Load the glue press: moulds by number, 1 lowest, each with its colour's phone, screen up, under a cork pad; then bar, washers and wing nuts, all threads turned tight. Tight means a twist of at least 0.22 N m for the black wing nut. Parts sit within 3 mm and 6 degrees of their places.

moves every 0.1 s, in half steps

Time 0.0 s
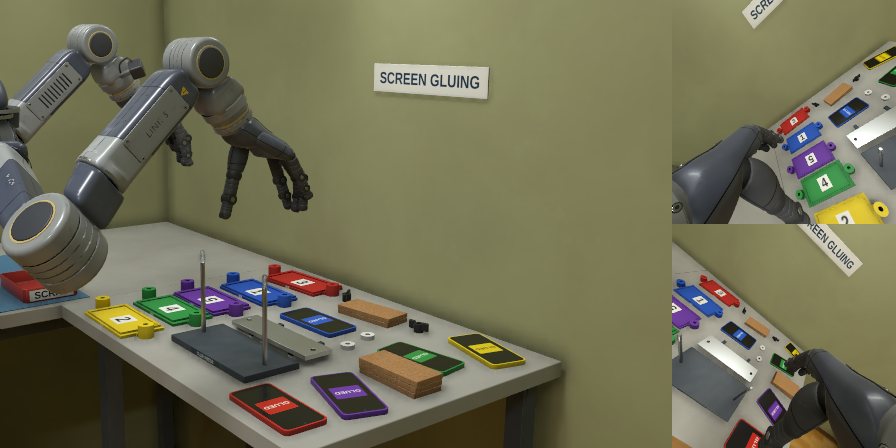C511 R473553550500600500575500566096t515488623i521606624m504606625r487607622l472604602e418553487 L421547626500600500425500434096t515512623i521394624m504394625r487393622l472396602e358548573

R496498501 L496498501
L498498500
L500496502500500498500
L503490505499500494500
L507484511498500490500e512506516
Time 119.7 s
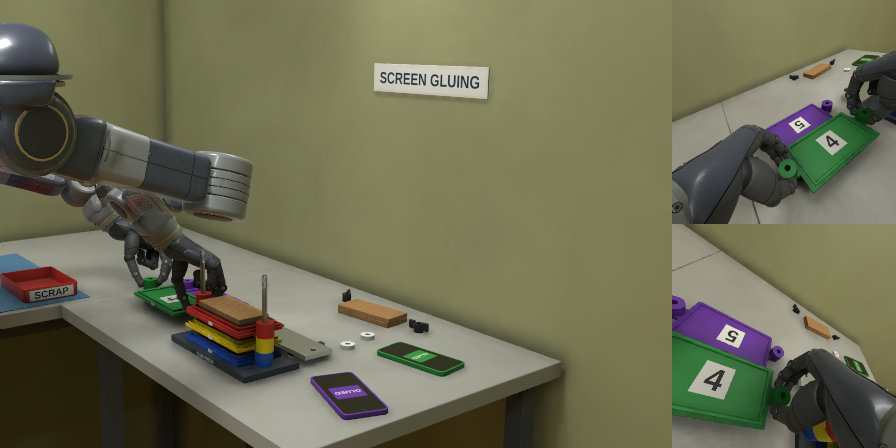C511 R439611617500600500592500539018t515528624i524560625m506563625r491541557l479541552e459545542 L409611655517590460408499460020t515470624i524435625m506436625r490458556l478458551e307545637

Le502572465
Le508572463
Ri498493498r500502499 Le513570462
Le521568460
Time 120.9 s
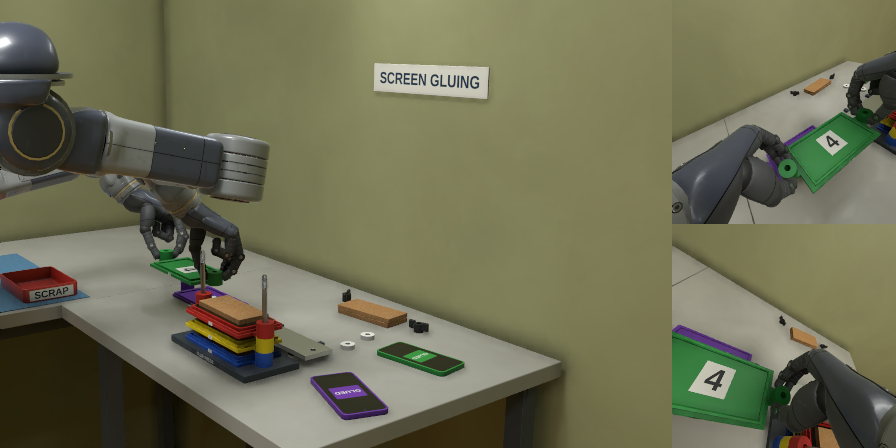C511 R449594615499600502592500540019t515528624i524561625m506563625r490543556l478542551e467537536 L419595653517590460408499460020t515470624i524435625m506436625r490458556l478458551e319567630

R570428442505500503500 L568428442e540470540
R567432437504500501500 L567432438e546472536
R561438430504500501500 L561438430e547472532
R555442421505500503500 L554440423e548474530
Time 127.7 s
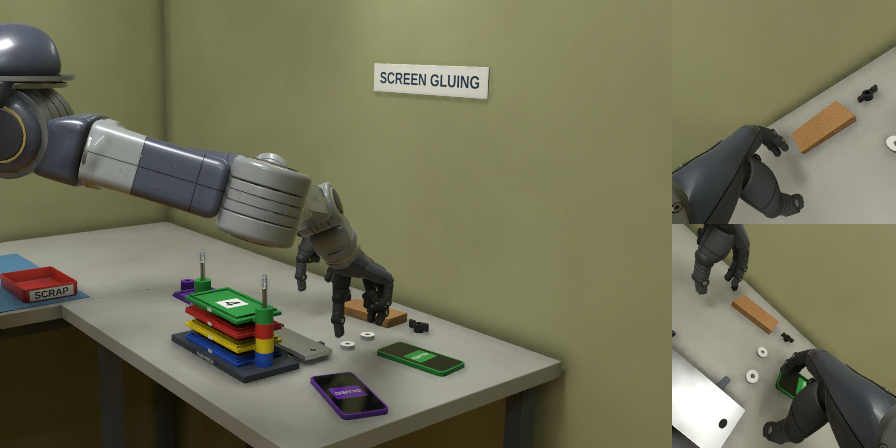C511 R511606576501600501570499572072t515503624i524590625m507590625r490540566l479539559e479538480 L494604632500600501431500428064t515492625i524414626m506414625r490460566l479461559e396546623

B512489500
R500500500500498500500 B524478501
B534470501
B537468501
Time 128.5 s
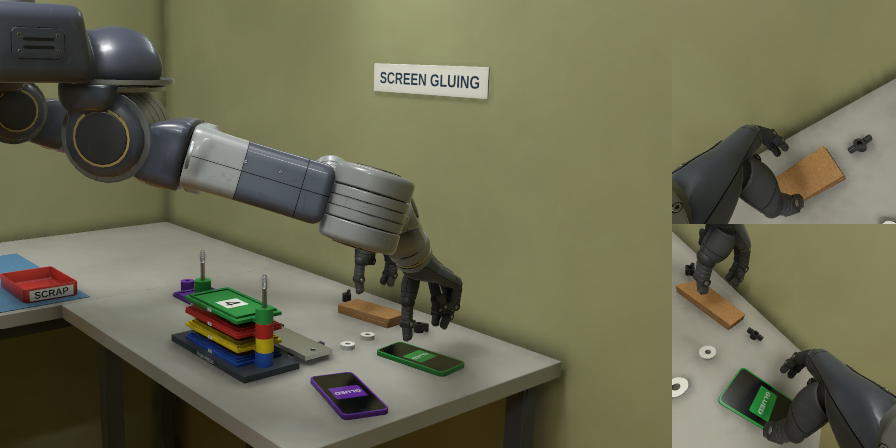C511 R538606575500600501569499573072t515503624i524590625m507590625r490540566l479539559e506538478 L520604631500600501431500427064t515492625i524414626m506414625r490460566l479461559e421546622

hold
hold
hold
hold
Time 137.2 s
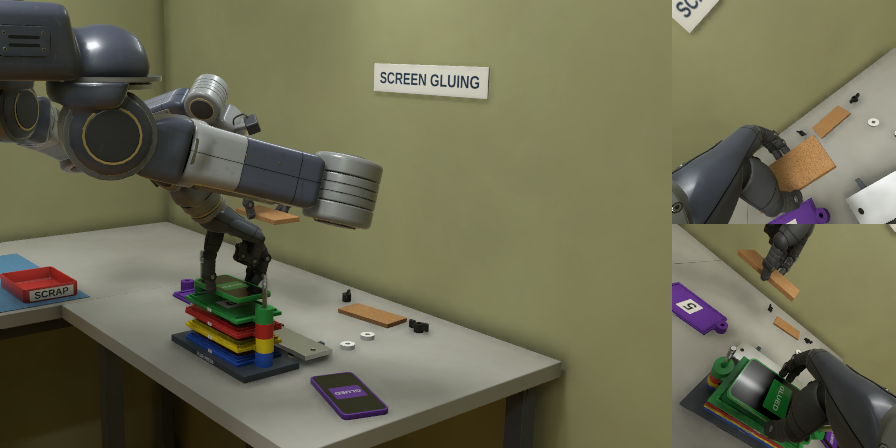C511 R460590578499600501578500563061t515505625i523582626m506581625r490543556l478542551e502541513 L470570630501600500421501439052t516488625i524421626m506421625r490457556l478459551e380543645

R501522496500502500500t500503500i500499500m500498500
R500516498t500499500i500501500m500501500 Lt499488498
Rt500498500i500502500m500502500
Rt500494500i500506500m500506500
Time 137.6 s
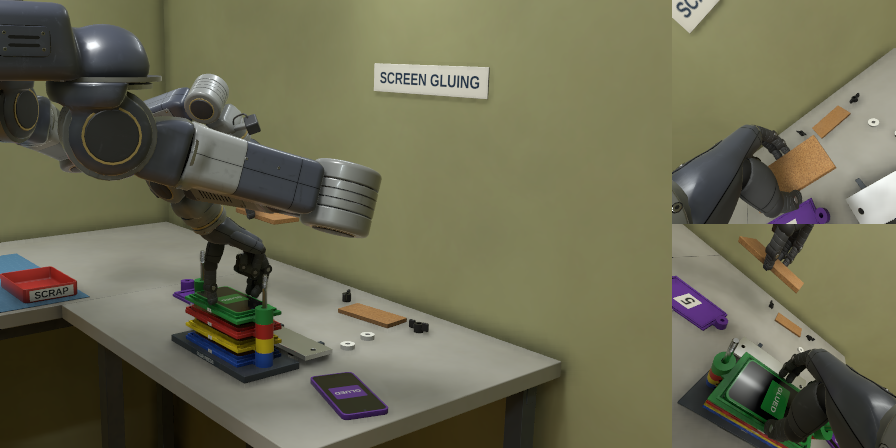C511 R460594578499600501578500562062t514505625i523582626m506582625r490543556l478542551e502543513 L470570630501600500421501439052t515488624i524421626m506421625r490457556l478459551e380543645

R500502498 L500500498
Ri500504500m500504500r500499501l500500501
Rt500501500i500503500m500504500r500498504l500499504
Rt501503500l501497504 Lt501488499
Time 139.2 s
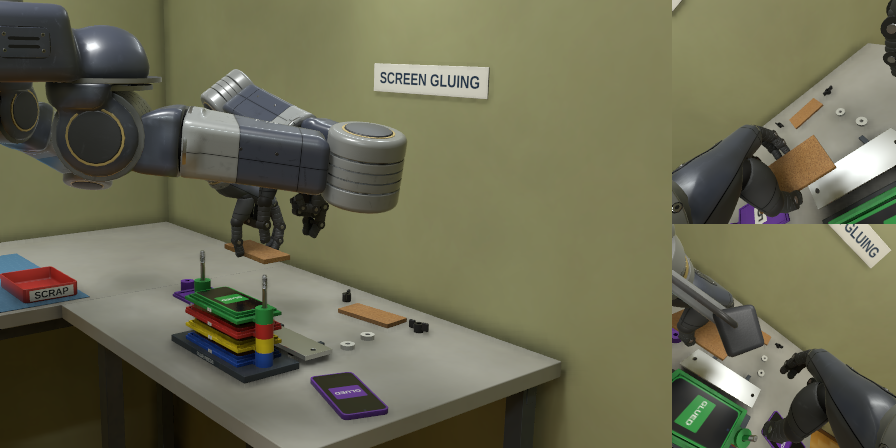C511 R485565568499600501578500562070t515504625i524589626m507589625r490541566l479540559e508529487 L467583610501600500421501439053t515488625i524421625m506421625r490458558l479459552e386551641

R567460504 L512518406e573510470
R553476514 L514518406e576506465
R536490522 L511516417
R521500528 L499514435500502500500
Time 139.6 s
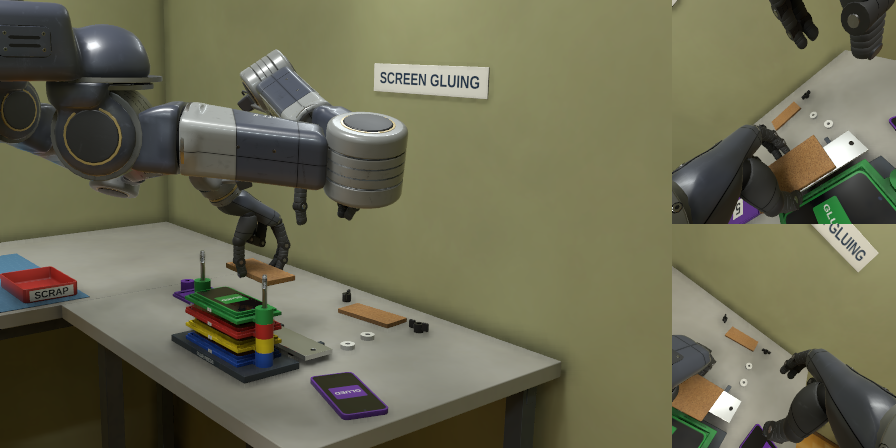C511 R498559571499600501579500562070t515504625i524589626m507589625r490541566l479540559e508526484 L470587590501600501421501439053t515488625i524421625m506421625r490458558l478460553e401553634

R512508532 L482510453
R505520540 L466508461
R501528545498502499500e502502543 L454508462e505512488
R499524537 L458506469e504508493
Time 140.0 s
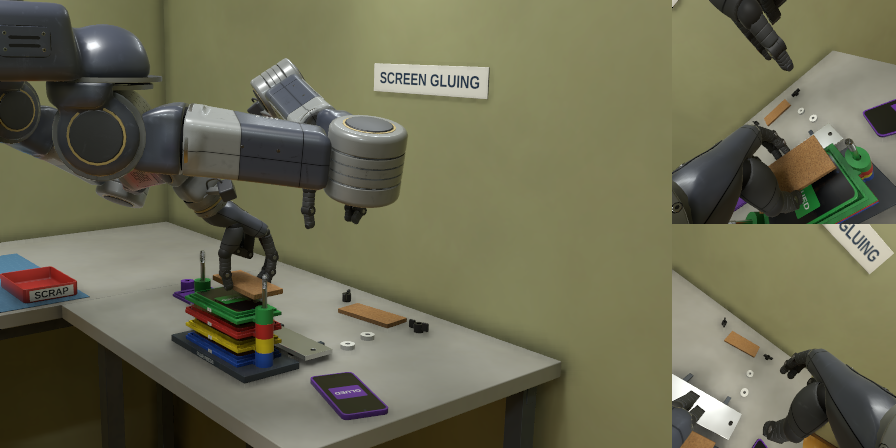C511 R500563579499600500579501561070t515504625i524589626m507589625r490541566l479540559e508527491 L464590580501600501421501439053t515488625i524421625m506421625r490458558l478460553e404556630

R498516527 L470504478
R497508513502500500500 L485502487
L493500496
R500498498
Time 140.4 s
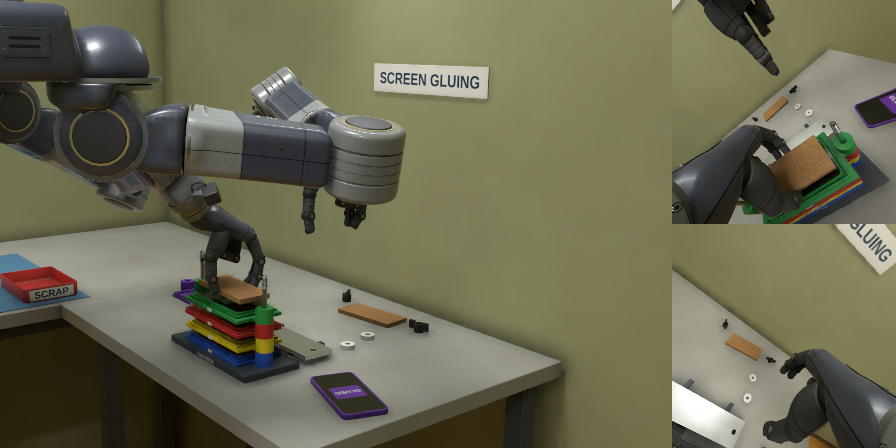C511 R500565583500600500579500561070t515504625i524589626m507589625r490541566l479540559e508528495 L460590578501600500421501439053t515488625i524421625m506421625r490458558l478460553e405558629

hold
hold
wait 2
R496498501 Lt499493500
hold
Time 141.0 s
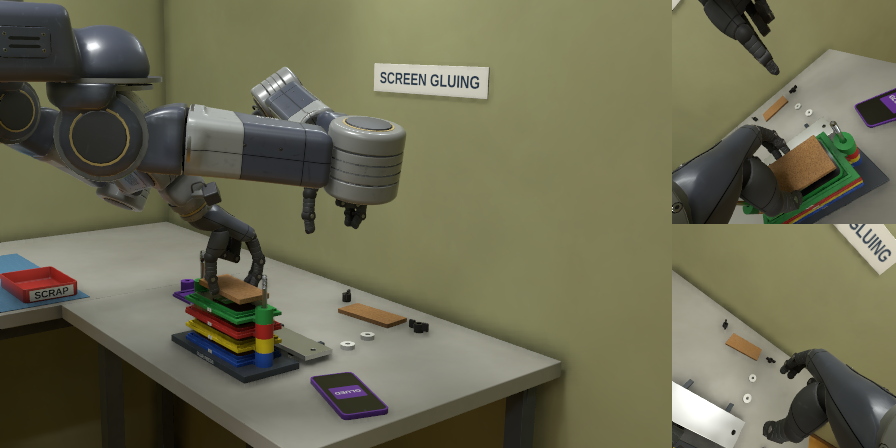C511 R500565583500600500579500561070t515504625i524589626m507589625r490541566l479540559e508528495 L460590578501600500421501439053t515488625i524421625m506421625r490458558l478460553e405557629

hold
hold
L496506501500498500500
L495514503t501495500i500502500m500503500
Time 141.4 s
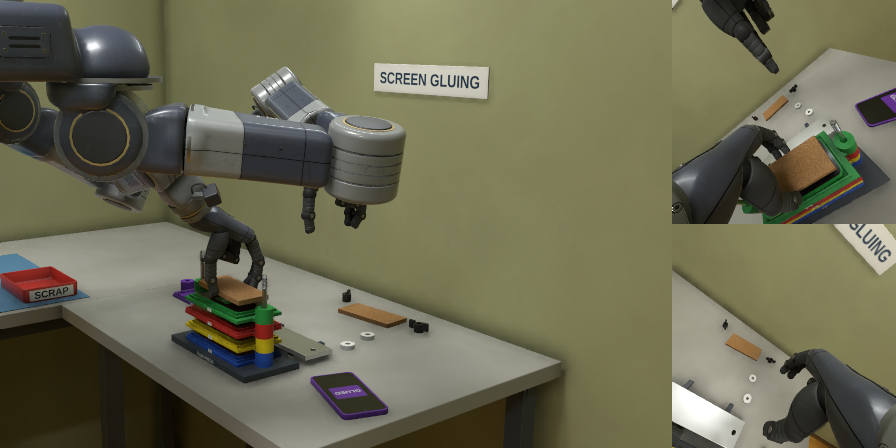C511 R500565583500600500579500561070t515504625i524589626m507589625r490541566l479540559e508528495 L460591578501600500421501439053t514488625i524421625m506421625r490458558l478460553e405558629

L497514503t500498500i500501500m500501500
L498510500t500501500i500499500m500499500
L498506499t500502500i500498500m500498500
Lt500503500i500496500m500496500
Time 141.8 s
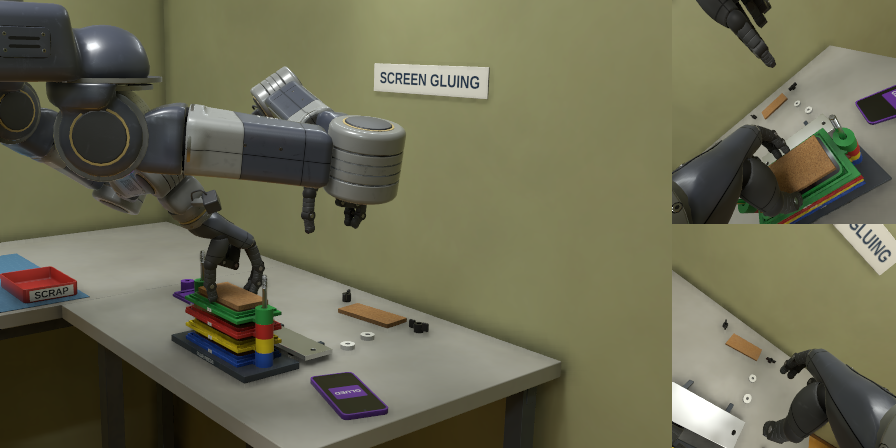C511 R500565583500600500579500561070t515504625i524589626m507589625r490541566l479540559e508528495 L460593578501600500421501439056t514490625i524419625m506419625r490458558l478460553e403559629

Lt500504500i500496500m500496500
hold
hold
Lt500499500i500498500m500498500r500500502l500501502
R496500501t500503500i500497500m500496500 L498496500r500500504l500501504
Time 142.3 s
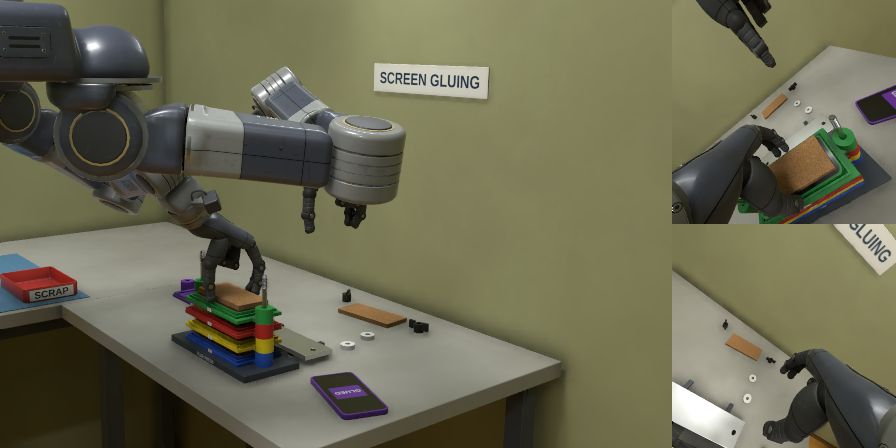C511 R500565583500600500579500561070t515504625i524589626m507589625r490541566l479540559e508528495 L460593578501600500421501439063t514493625i524415625m506415625r490458559l478460554e403559629

R486508512502496501500t500511500i500490500m500488500 L498480500
R477518522503492505500t500511500i500490500m500488500 L496462501t501499499i499504500m500504500r500501506l501500505
R468522530504490507500t500511500i500490500m500488500 L491454504498502499500t501491499i499512500m500512500l501500503
R465524535506490507500t500508500i500495500m500495500e496516526 L485454514495504495500t501490500r500501503e482484521
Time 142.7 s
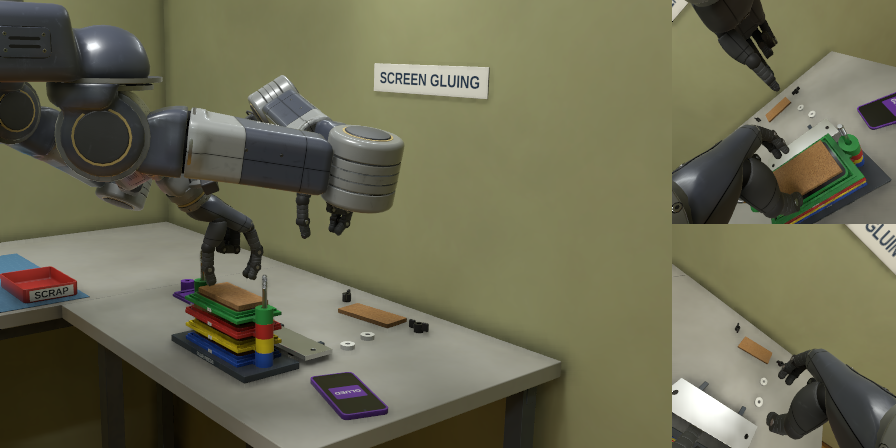C511 R495569589496600502575502566045t515516625i524578626m506576626r490541566l479540559e507531498 L459585579502600499420501439051t515488624i523422626m506422625r490459566l479461559e404557630

R464526539506490507500t500502500i500494500m500496500 L469462534493506496500t500490500i500505500m500505500e447488537
R460528540506490507500t500503500 L453472554491506496500t500497500i500503500m500503500e406496547
R459528543506488507500i500497499m500497499 L443484571488506495500t500497500e363504545
R459528543508488506500t500506499i500497499m500497499r500500498l500500498 L439494580488506495500i500503500e329508533
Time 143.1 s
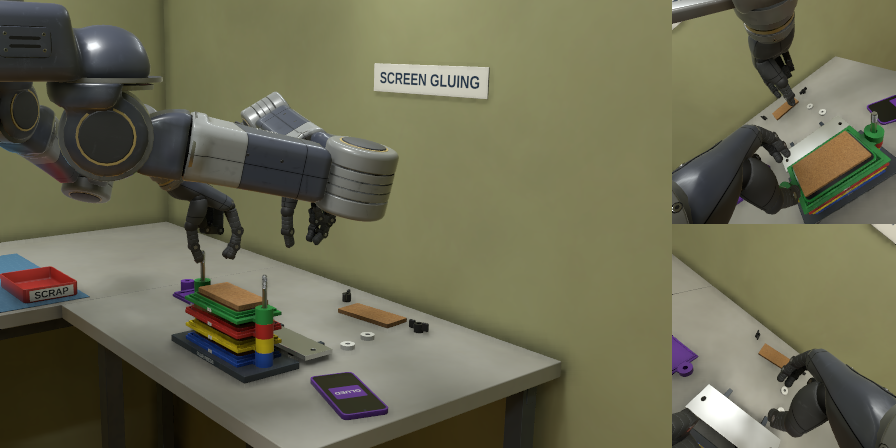C511 R486576598490599506570503572038t515520625i523573625m506572625r490541566l479540559e506535504 L449580592505599492418500443040t515481624i523427626m506426625r490460566l479461559e385556639

R460530540508488508500t500501500i500501500m500501500r500499500l500499500 L443504586490506494500t500495499i500503499m500503499r500500497l500500498e315508510
R464530538506488509500 L449512588490506494500t500499500i501500500m501500500r499500500l500500501e317506482
R466528537506488507500i500501500 L456520591490506494500i500499500m500499500r500500501l500500501e330502461
R464528538508488506500r500500501l500500501 L463524595490506494500l500500501e356496450
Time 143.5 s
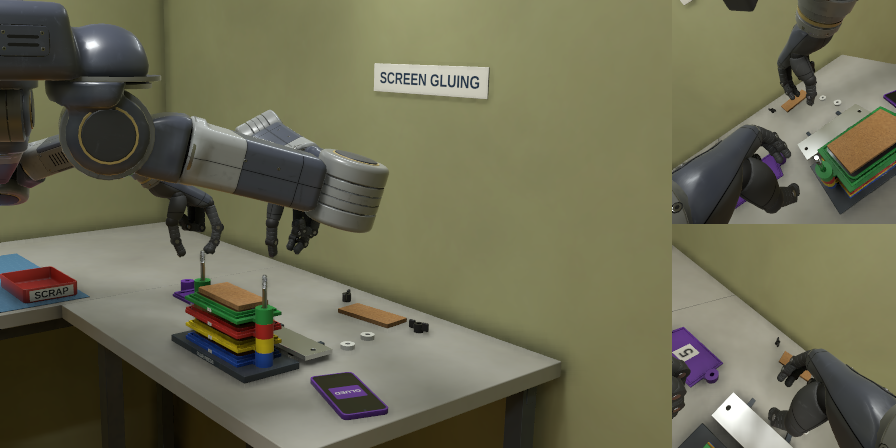C511 R478582607484598509562503578038t515520625i524573625m506574625r490540566l479539559e503540509 L439584611509598484415499448038t515480624i524427625m507427625r490460566l479461560e346557636

R462530538508488508500 L468528598490506494500e391492450
R464530539506488509500 L474530599490506494500e422492459
R464530539506488509500 L479530600490506494500e452492472
R462528540508488508500 L483530599492506494500e473494484
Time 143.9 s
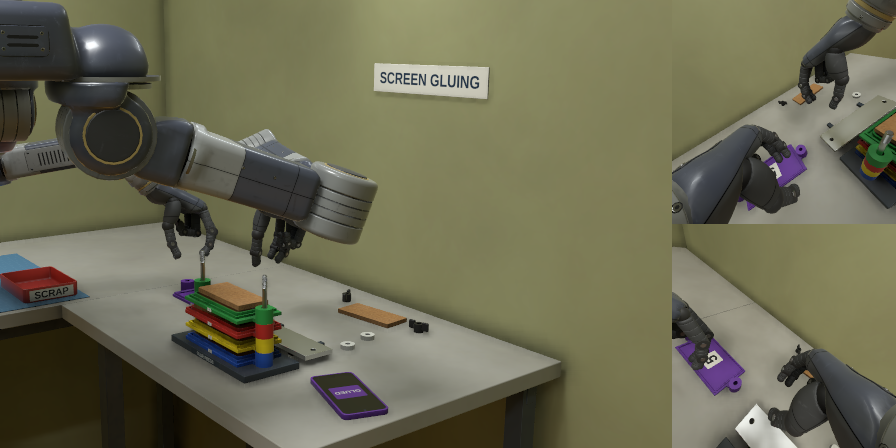C511 R470589616476596512555503584038t515520625i523573625m506574625r490540566l478539560e500545515 L434590632512596475413499452038t515480624i523427625m506426625r490460566l479461560e328555627

R462528540508488506500 L483528599492508494500
R464526539506490507500 L483526599492508494500
R464526538506490507500 L480524597492506494500
R466528537506488509500 L480526595491506496500
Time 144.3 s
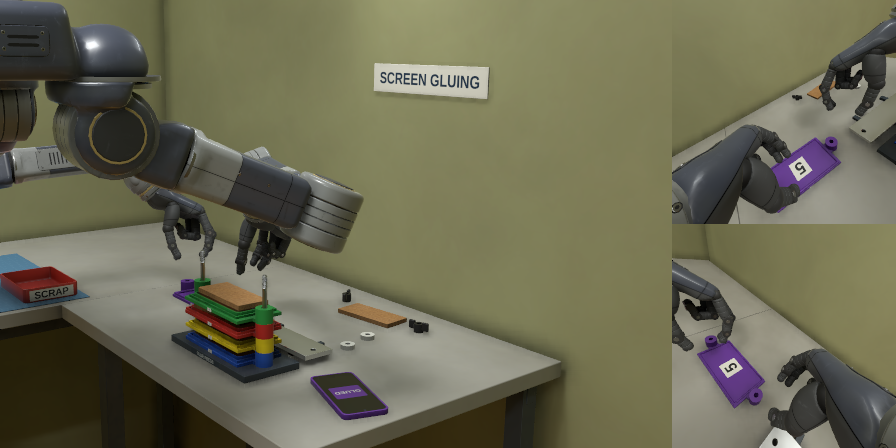C511 R461595626470594513547502588038t515520625i523573625m506574625r490540566l478539560e496549521 L430596654515594468410499456038t515480624i523427625m506426625r490460566l479461560e327556627

R469532532508488508500 L480528589491506496500
R474534529508490506500e484516518 L480530579492506494500e531506519
R480536519506490507500 L483532556492506494500
R488536511506490507500 L488534534493506496500
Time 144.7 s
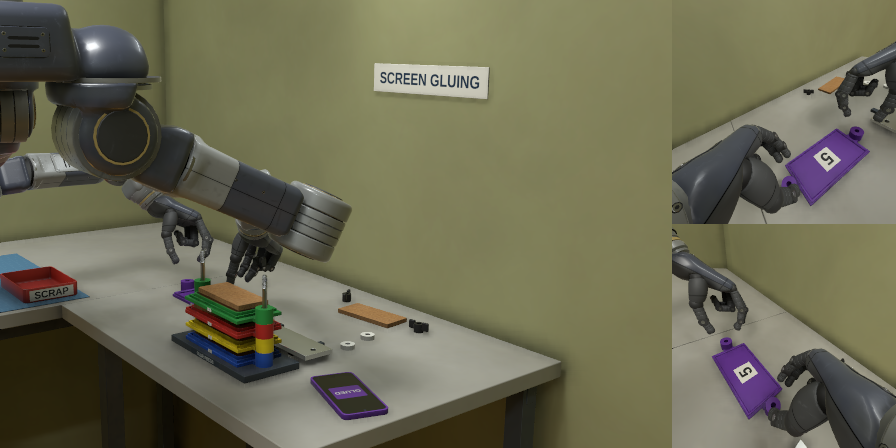C511 R456603632464592515539501592038t515520625i523573625m506574625r490540566l478539560e492553525 L426603669517590460408500460038t515480624i523427625m506426625r490460566l479461560e333558630

R494532501 L493534514
R500526498 L499528502
R499516496 L500516498
R499506496
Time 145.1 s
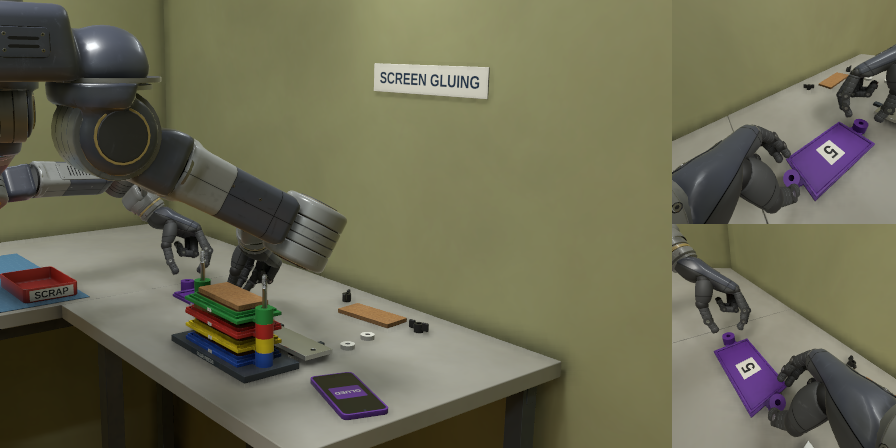C511 R456608632462591515538500593038t515520625i523573625m506574625r490540566l478539560e490557525 L426609671517590459408500461038t515480624i523427625m506426625r490460566l479461560e336560630

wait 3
L499498496
hold
R501498496
hold
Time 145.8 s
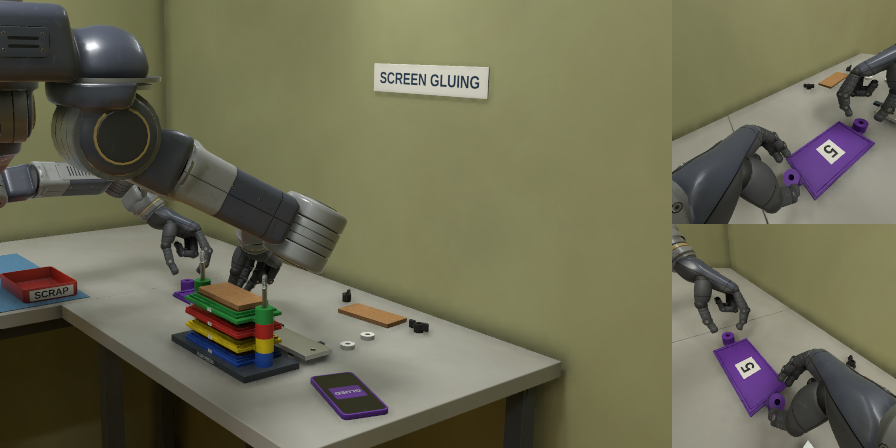C511 R456608632463591515538500592038t515520625i523573625m506574625r490540566l478539560e490557525 L426609671517590460408500461038t515480624i523427625m506426625r490460566l479461560e336560630

hold
R500498498
L500498498
R500506498 L500506498
R499522496500498500500 L499520496
R499532496t500506500i500496500m500495500 L501532496t500494500i500505500m500505500
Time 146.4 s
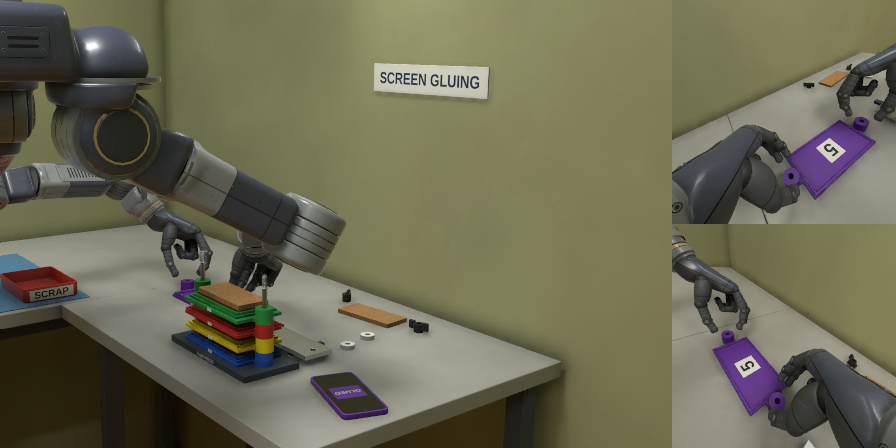C511 R456611632462591515538500593038t515520625i523573625m506574625r490540566l478539560e490558524 L426611671517590460408500461038t515480624i523427625m506426625r490460566l479461560e337561629

R499532496e494508499 L501532498
R501522498502500500500t500506500i500496500m500495500e496504501 L500522498i500505500
Rt500505500i500496500m500495500 L499510496t500495500i500505500m500505500
R499502496t500505500i500496500m500495500 Lt500496500i500505500
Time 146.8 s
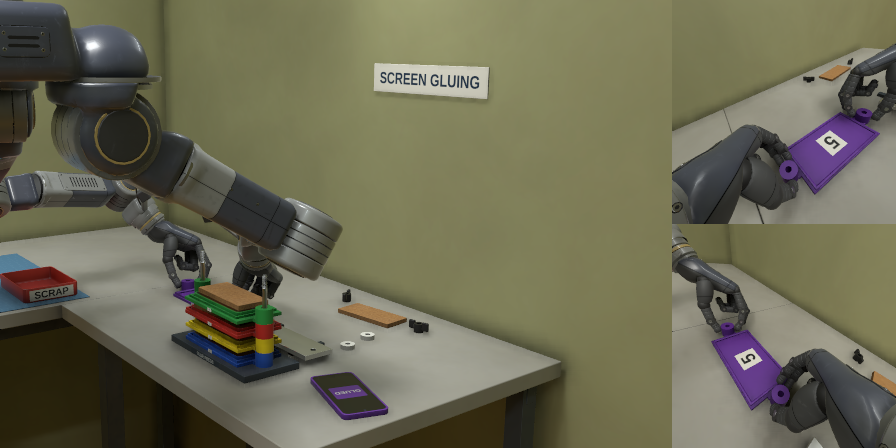C511 R456616632462591515537500593026t515527625i523568625m506568625r490540566l478539560e489559524 L426616671517590460408500461027t515474625i523433625m506432625r490460566l479461560e338564628

Rt500505500i500496500m500495500 Lt500495500i500505500m500505500
Rt500500499i500496501m500499500 Lt500501500i500501500m500505500
Rt500500499i500496500 L500498498m500505500
R500496498t500506499i500499500m500497499 L500496498t500494498i500503499m500501499
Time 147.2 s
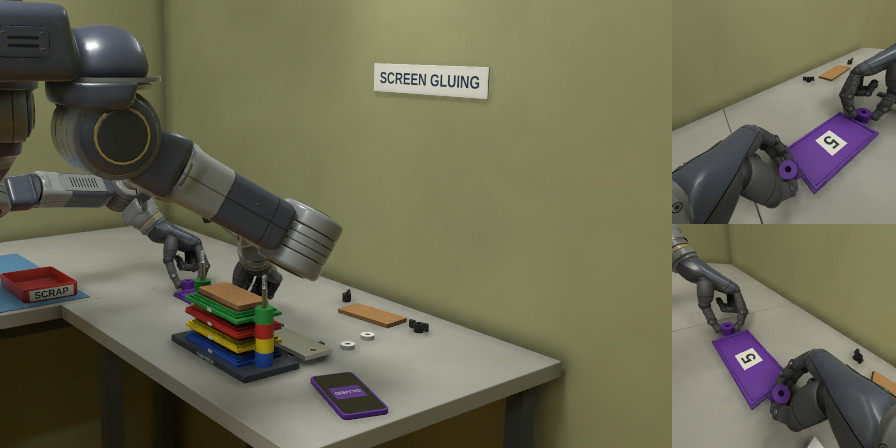C511 R456616632462591515537500593023t515527625i524564626m507566626r490540566l478539560e489560524 L426616670517590460408500461023t515474625i524435626m506437626r490460566l479461560e338564628

R500490498t501514497i499498498m500494498r500501498l501501498 L500490498t501486496i499506498m500502498r500500498l500500498
R500482498t501516496i499497498m499493497r500500497 L500480498t501484496i499507498m500502498r500500497l501500497
R500472498i499495498l501501497 L499472496m500504498e494484508
R500472498m499492497r500500497 L499474496i499508498r500500497l501499497
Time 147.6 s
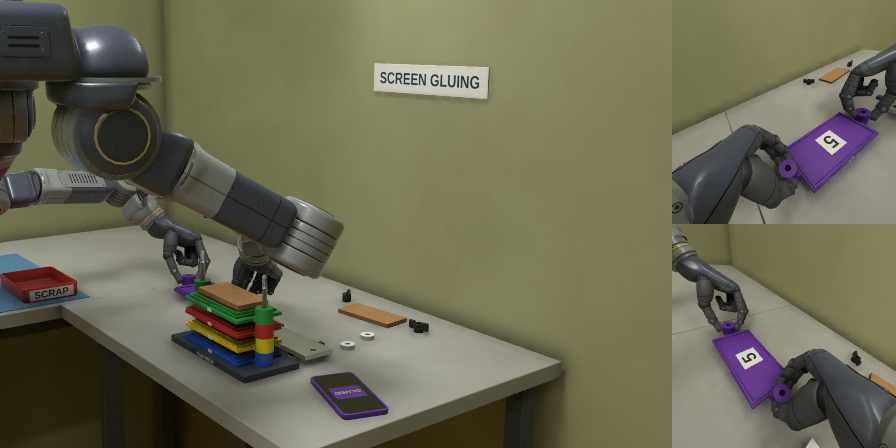C511 R456613632462591515537500593020t515530624i523565625m506566625r490540564l479540557e489558524 L426613671517590460408500461020t515471624i524435625m506436625r490460564l479461557e337562629

R500484498r500500497l500500498 L500484498i499509498m500505499r500500497
Rt502515496i499494499m500491497r500500497l500500498 Lt501485496i499510497m500506498l500500498
Rt502517495i499493498m500490496r500500497l500500498 Lt501484495i499511497m500507497r500500497l500500498
Rr500500497l500501498 Lt501483495l500500498
Rl500501498 Lr500500497l500499498
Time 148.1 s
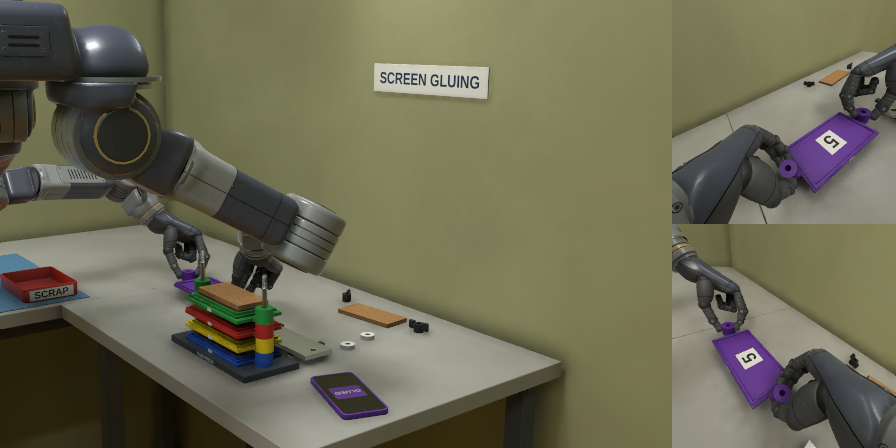C511 R456611632462591515537500593019t515530624i523564625m506565625r490540559l479540554e490558524 L426611671517590460408500461020t515471624i524436626m507437625r491460559l479460553e337561629

Rr500501497l500501498 Ll500499498
hold
Lr499499499
Rr499501499l500501498 L501498494
Lt502483495l500499499
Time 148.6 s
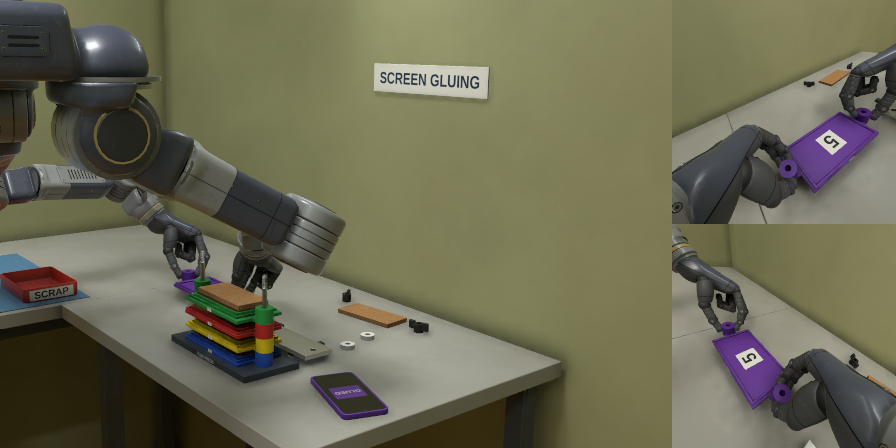C511 R456611632462591515537500593019t515530624i523564625m506565625r490541557l478541552e490558524 L426611671517590460408500461020t515471624i524436626m507437625r490459557l479459552e336561629

R499496496 Lr500499499
Rm500490497r500502499
R500498498
R501496496 L501496496m499506498r500498499
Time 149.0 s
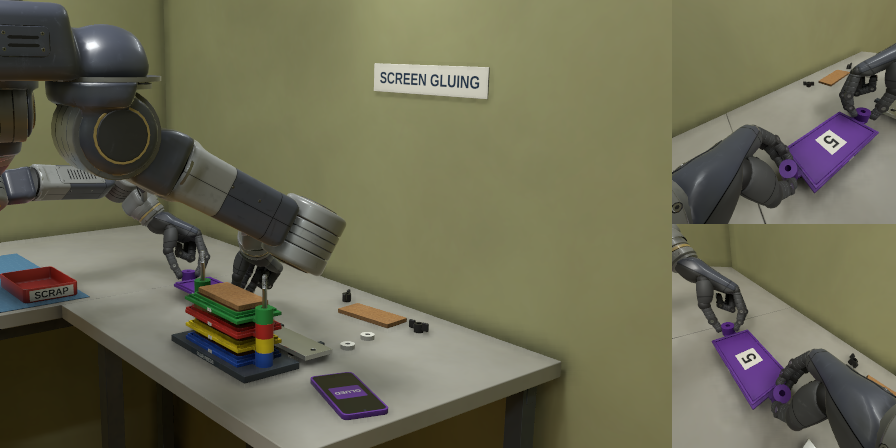C511 R456611632462591515537500593019t515530624i523564625m506565625r490543556l478542550e490558524 L426611670517590460408500461020t515471624i524436626m507437625r490458556l478458551e336561629

R507484486 L508484484
R517468469 L519468469
R531450449e532484453 L533448449
R540436435e539476439 L541434432
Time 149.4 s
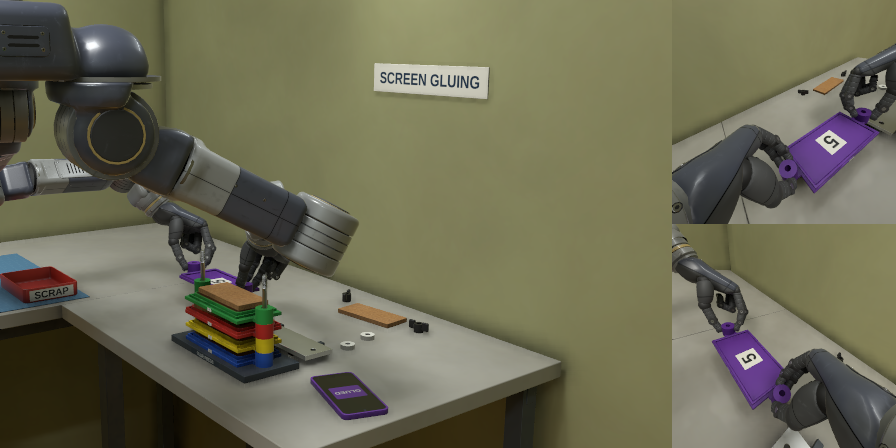C511 R461603624463591515537500593019t515530624i523564625m506565625r490543556l478542550e494556518 L431603663517590460408500461020t515471624i524436626m506437625r490457556l478458551e335560629

R542428426e537474431 L543428424
R539426423499500502500e532474428 L541428422
R537426421e528472427 L539430421498502500500
R534430418498500500500e523472425 L536430419
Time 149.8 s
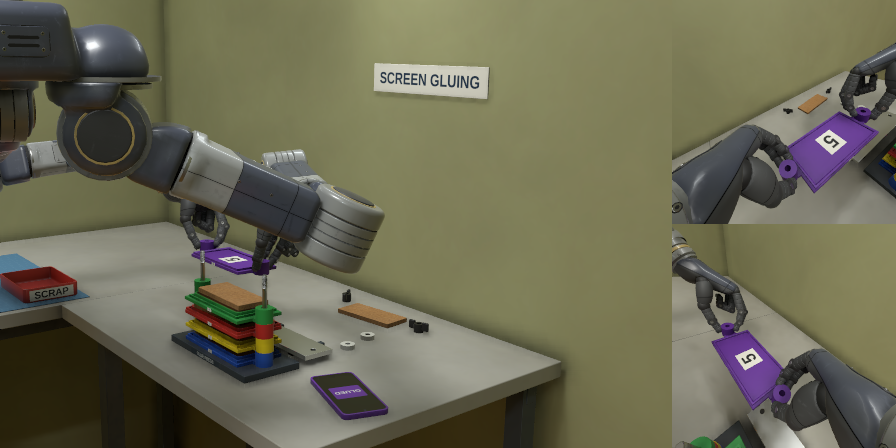C511 R470588608462591515538500593019t515530624i523564625m506565625r490543556l478542550e501551502 L440588646516590459408500462020t515471624i524436626m506437625r490457556l478458551e334554632

R527432415e517472424 L531432414
R522432410e511474419 L524436412
R516438406e504478415 L518440405
R509444401e495482411 L511446401
